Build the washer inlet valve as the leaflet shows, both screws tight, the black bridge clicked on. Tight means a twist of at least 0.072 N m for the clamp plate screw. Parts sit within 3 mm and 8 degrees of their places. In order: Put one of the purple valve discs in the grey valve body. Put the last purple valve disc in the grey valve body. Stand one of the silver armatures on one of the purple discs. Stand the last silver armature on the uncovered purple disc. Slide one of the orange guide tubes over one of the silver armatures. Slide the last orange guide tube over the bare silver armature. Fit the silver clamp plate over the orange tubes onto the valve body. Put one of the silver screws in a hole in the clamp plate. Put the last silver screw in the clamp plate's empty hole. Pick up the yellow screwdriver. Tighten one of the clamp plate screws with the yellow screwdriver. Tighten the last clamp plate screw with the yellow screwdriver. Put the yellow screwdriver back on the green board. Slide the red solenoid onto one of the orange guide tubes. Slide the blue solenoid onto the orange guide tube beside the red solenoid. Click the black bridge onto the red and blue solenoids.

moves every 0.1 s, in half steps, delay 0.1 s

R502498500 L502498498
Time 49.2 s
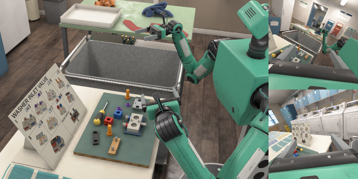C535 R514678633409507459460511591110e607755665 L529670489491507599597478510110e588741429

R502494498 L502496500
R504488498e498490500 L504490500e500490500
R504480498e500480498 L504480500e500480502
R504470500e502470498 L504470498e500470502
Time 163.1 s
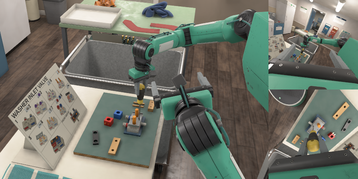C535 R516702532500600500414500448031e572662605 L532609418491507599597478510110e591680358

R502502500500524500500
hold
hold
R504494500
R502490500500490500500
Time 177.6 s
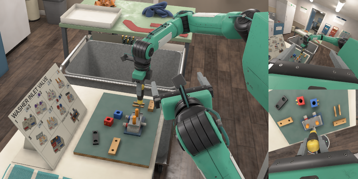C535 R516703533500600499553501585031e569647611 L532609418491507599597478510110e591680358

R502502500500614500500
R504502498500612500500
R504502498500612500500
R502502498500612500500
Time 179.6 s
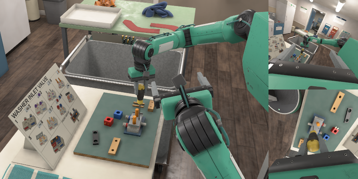C535 R516703532500600499406500466031e573664605 L532609418491507599597478510110e591680358

hold
R504502498500524500500
R504502498500550500500
R502502500500560500500e500514492
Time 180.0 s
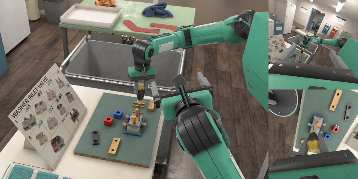C535 R516703532500600500401500484031e573665604 L532609418491507599597478510110e591680358

R502502500500562500500
R502502500500562500500
R502502500500558500500
R504502500500536500500
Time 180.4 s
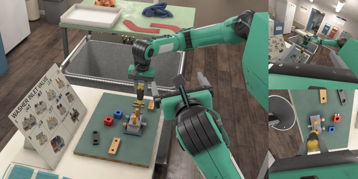C535 R516703532500600499404500528031e574668603 L532609418491507599597478510110e591680358

hold
R502502500500504500500
hold
hold
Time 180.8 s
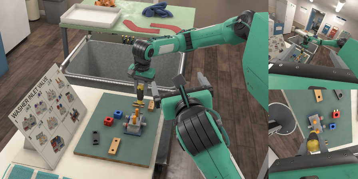C535 R516703532500600499406500534031e574669603 L532609418491507599597478510110e591680358

R502500500500490500500
R502498500500482500500
R504494500500486500500
R502486498500492500500
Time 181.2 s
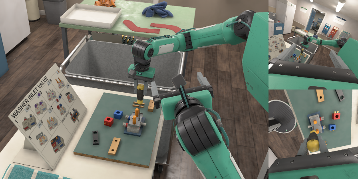C535 R516702533500600499403500526031e574668603 L531609418491507599597478510110e591680358

R502476498500482500500
R500470500500464500500
R498476502500436502500e480454514
R496484500500410502500e480448518
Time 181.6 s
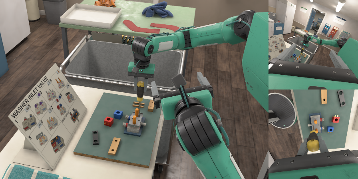C535 R515698532500600500400500498031e571663605 L532609418491507599597478510110e591680358

R494490502500400500500e484464510
R494494502500398500500
R496494502500396500500
R496494500500396500500
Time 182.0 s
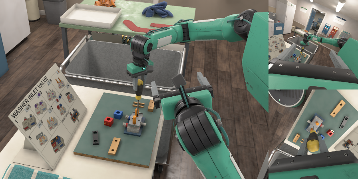C535 R513697533500600500430499428031e569656607 L532609418491507599597478510110e591680358

R496494500500396500500
R496496500500396500500
R496496502500396500500
R496494500500396500500
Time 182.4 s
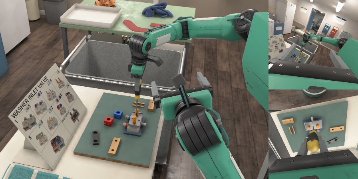C535 R512696533500600499501499400031e568653608 L532609418491507599597478510110e591680358

R498496500500396500500
R496496502500396500500
R496496502500396500500
R496496500500396500500
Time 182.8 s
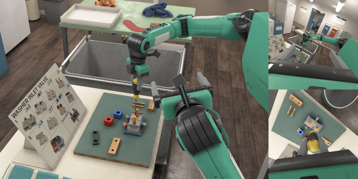C535 R511696534500600499571499430031e567650608 L532609418491507599597478510110e591680358

R496496500500396502500
R498498500500396502500
R496496500500396500500
R496496500500394500500e490486498
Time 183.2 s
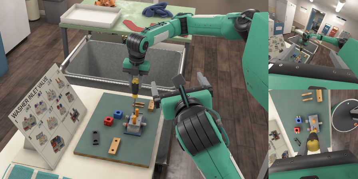C535 R509696534500600499600500501031e566648608 L532609418491507599597478510110e591680358

R496498500500394500500
R496498502500396502500
R496500502500396500500
R496502502500402500500
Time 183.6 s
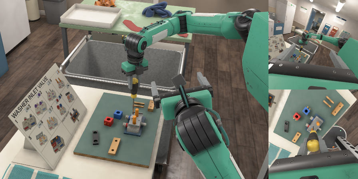C535 R508696534500600499569500572031e565646609 L532609418491507599597478510110e591680358

R498512500500426500500
R498518500500454502500
R500514498500476502500
R502506500500490500500
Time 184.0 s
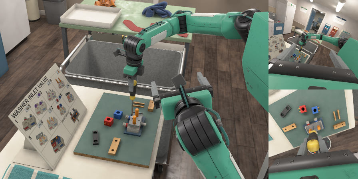C535 R507699534500600499536501593031e565646608 L532609418491507599597478510110e591680358

hold
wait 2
R504500498
R504502496
R504506496
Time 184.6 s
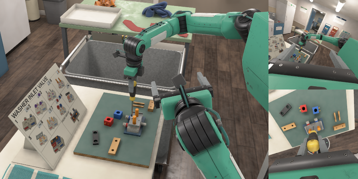C535 R507700534500600499535501594031e565646608 L532609418491507599597478510110e591680358

R504506498
R504506500500504500500
R502504500500510500500
R504502500500526500500
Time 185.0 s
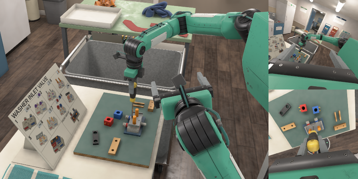C535 R507702534500600499537501593031e565647608 L532609418491507599597478510110e591680358

R504500498500544500500
R504500498500552500500
R502500500500554500500
R502500500500554500500
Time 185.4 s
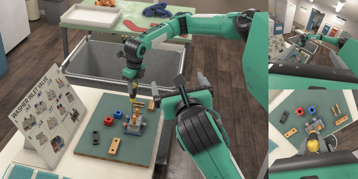C535 R507702534500600499565501576031e566648608 L532609418491507599597478510110e591680358

R502500498500552500500
R504500498500552500500
R502500500500554500500
R502500500500554500500
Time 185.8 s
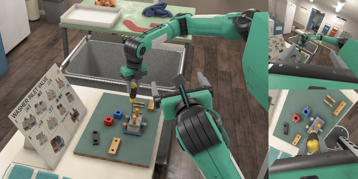C535 R507702534500600499589501545031e566649608 L532609418491507599597478510110e591680358

R504500498500554500500
R504500498500554500500
R502500498500552500500
R502500500500552498500e496504496
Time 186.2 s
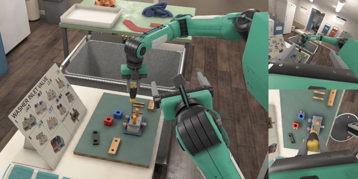C535 R507702534499600500600501505031e566651607 L532609418491507599597478510110e591680358

R504500500498554500500
R504500500500554500500
R504500498500556500500
R502500498500574498500
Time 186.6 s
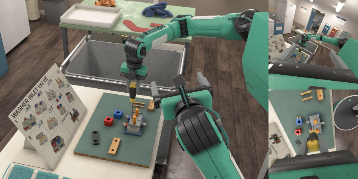C535 R507702534499600500594500465031e566652607 L532609418491507599597478510110e591680358

R502500498500594498500
R504500498500602500500
R504500498500604500500
R504500498498604500500
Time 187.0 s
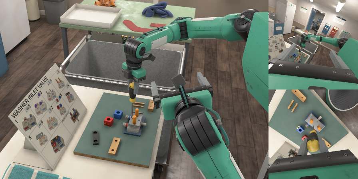C535 R507702534499600500549500413031e567655606 L532609418491507599597478510110e591680358

R504500500498604500500
R502500498498604500500
R502500498500606498500
R502500498500606498500e498516490
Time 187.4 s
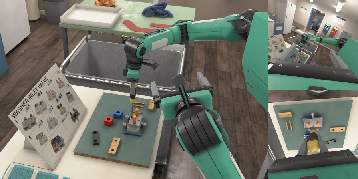C535 R507702534500600500473500404031e568659604 L532609418491507599597478510110e591680358

R504500498500604500500
R504500498500604500500
R504500498500598500500
R504500500498560500500
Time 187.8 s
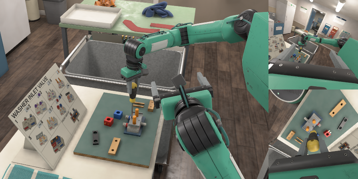C535 R507702534500600500413500451031e568663603 L532609418491507599597478510110e591680358

R504500500498522500500
hold
hold
R502494498500498498500
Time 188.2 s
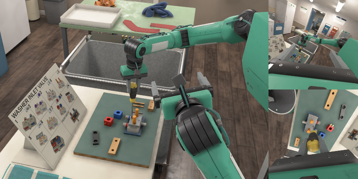C535 R507702534500600500405499468031e569663603 L532609418491507599597478510110e591680358

R502488498500490498500
R504488498500450500500
R504492500500408500500
R502494500500390500500
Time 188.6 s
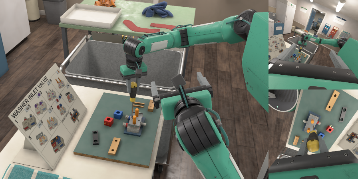C535 R507701534500600500417500445031e568661603 L531609418491507599597478510110e591680358

R502496500498386500500
R502498498498386500500
R502498500500386500500
R502496500500386502500
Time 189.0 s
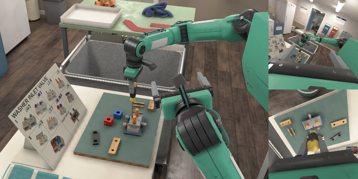C535 R507701534500600499487499401031e567657605 L532609418491507599597478510110e591680358

R504498500500386500500
R504498500500384500500
R502498500500384500500
R502496500500386502500
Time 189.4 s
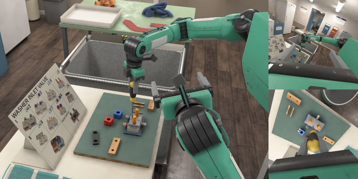C535 R507701534500600499567499426031e567653607 L532609418491507599597478510110e591680358

R502496500500386502500
R504498498500386500500e492482502
R502496500500384500500
R502496500500384500500
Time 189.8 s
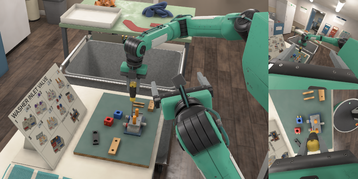C535 R507701534500600499600500503031e566649608 L532609418491507599597478510110e591680358

R502498498500386500500
R502498498500386502500
R502496500500386502500
R504498500500386500500
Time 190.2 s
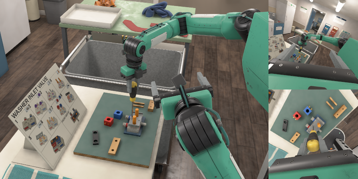C535 R507701534500600499562501578031e565647608 L532609418491507599597478510110e591680358

R502498498500384500500
R502496498500384500500
R502498500500394500500
R502500500500434500500
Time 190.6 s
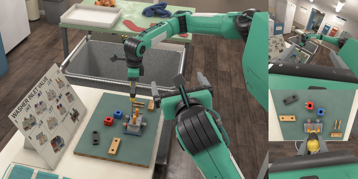C535 R507701534500600499481501598031e565645609 L532609418491507599597478510110e591680358

R502504500
R502506498500506500500
R502506498500524500500
R504502498500560500500
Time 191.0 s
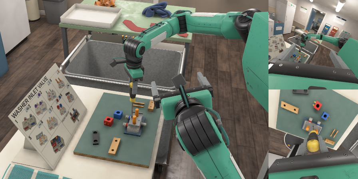C535 R507702534500600499467501595031e565646608 L532609418491507599597478510110e591680358

R504500500500594500500
R504500500500610500500
R504500500500614500500e498508496
R504500498500614500500
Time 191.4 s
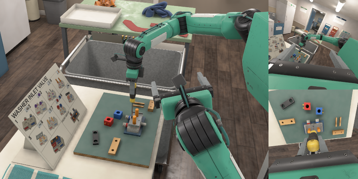C535 R507702534500600499535501594031e565647608 L532609418491507599597478510110e591680358

R504500498500614500500
R504500498500614500500
R504500500500614500500
R504500498500612500500
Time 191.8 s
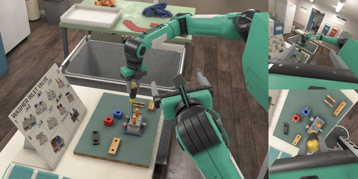C535 R507702534499600499594501535031e566650608 L532609418491507599597478510110e591680358

R504500498500612500500
R502500498500612498500
R502500500498612498500
R504500500498614500500
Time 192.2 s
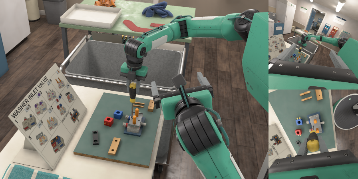C535 R507702534500600500588500453031e567653607 L532609418491507599597478510110e591680358

R504500498500614500500
R504500498500612500500
R504500498500612500500e500514492
R502500498498612500500
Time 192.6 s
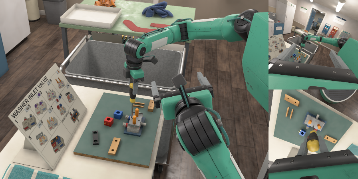C535 R507702534499600500522500403031e567657606 L532609418491507599597478510110e591680358

R502500498498612498500
R502500498498614500500
R504500498500614500500
R504502498500612500500
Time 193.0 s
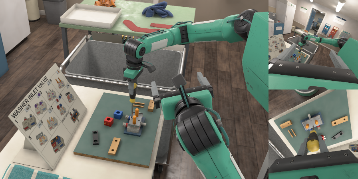C535 R507702534500600500441500419031e568661604 L532609418491507599597478510110e591680358

R504502498498604500500
R502500500498566500500
hold
hold
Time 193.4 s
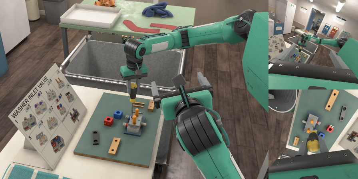C535 R507702534500600500405500467031e569664602 L532609418491507599597478510110e591680358

R504500498500500500500
hold
hold
R502494498
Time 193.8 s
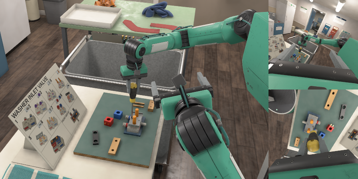C535 R507702534500600500405500468031e569665602 L532609418491507599597478510110e591680358

R502488498500490498500
R504488498500452500500
R504494500498408500500
R504496500498388500500
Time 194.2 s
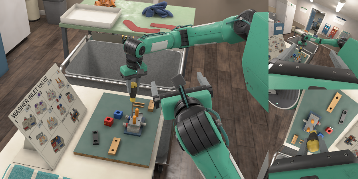C535 R507701534500600499423500437031e568662603 L532609418491507599597478510110e591680358

R502496502500386500500
R502496500500386502500
R502496500500386500500
R502496500500386500500
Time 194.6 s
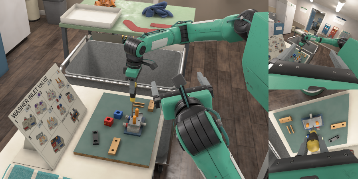C535 R507701534500600499498499400031e568657605 L532609418491507599597478510110e591680358

R502496498500386500500
R504498498500384500500e492478506
R502498500500384502500
R502496502500386502500
